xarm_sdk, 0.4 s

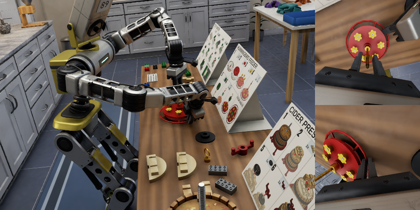R 487 -21 802, -28 38 -88, 52 -71 -47, 6. L 427 61 915, 0 0 -100, -30 -95 0, 30. Base. Camera 688 -1250 1506, -24 86 -44, 97 22 -10
right.set_servo_cartesian([486.5, -21.1, 801.5, -152.1, 0.0, 36.2])
right.set_gripper_position(47)
left.set_servo_cartesian([426.9, 61.4, 915.0, -180.0, 0.1, -17.4])
left.set_gripper_position(235)
base.move(0.0, 0.0, 0.0)

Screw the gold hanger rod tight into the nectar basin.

right.set_servo_cartesian([486.4, -21.1, 801.8, -152.1, -0.1, 36.2])
right.set_gripper_position(1)
left.set_servo_cartesian([427.0, 61.2, 915.3, -180.1, 0.1, 30.1])
